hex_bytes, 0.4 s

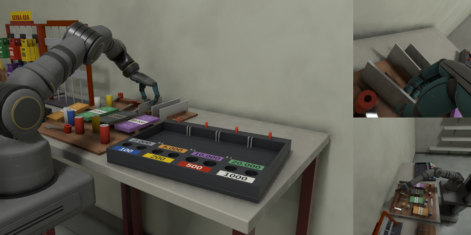R -98 280 1141, 8 99 14, 91 -2 -41, 18, tips 13 23 105, 18 54 106, 3 55 105. Base. Camera 324, 0 29 96, 100 1 0

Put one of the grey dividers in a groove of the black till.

800800800800800800F3880486A802801788802800799801800800800
